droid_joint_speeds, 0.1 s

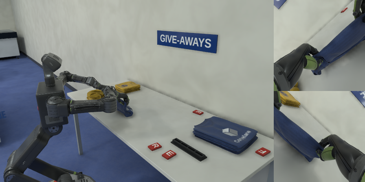R joints 89 15 -92 97 40 -62 70, 544 88 114, 24 12 -96, 87 42 27, 0, tips 20 48 120, 23 63 126, 5 61 125, -13 56 122, -28 56 110. L joints 82 78 -85 130 39 -64 70, 474 307 112, 25 1 -97, -96 -10 -25, 1, tips 18 -46 121, 20 -64 126, 5 -60 126, -13 -54 122, -28 -55 109. Torso joints 337. Base. Camera 112 -1547 828, 30 89 -34, 94 -33 -3

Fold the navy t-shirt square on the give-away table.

[0.00, -0.01, 0.00, -0.01, 0.00, 0.01, -0.01, 1.00, 0.000, 0.000, 0.000, 0.000, 0.000, 0.000, 0.000, 0.000, 0.000, 0.000, 0.000, 0.000, 0.000, 0.000, 0.000, 0.00, 0.00, 0.00, -0.01, 0.00, 0.01, 0.00, 1.00, 0.000, 0.000, 0.000, 0.000, 0.000, 0.000, 0.000, 0.000, 0.000, 0.000, 0.000, 0.000, 0.000, 0.000, 0.000, 0.000, 0.000, 0.000, 0.00]
